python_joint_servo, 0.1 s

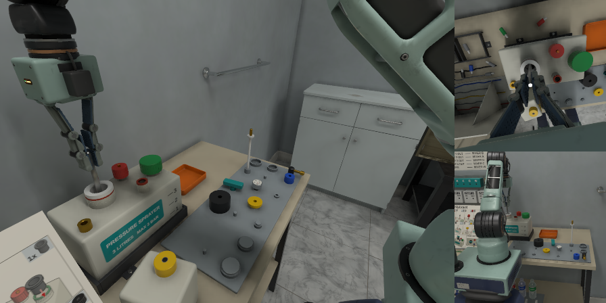R joints -9 44 7 57 -5 80 10, 638 133 1010, -1 -1 -100, 8 -100 1, 9. Torso joints 313. Base. Camera 224 315 1232, 44 -76 -47, -86 -51 3
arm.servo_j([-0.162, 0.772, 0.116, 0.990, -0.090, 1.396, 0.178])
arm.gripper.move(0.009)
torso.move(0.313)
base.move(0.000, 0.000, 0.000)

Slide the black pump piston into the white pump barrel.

arm.servo_j([-0.160, 0.785, 0.114, 1.043, -0.091, 1.329, 0.179])
arm.gripper.move(0.000)
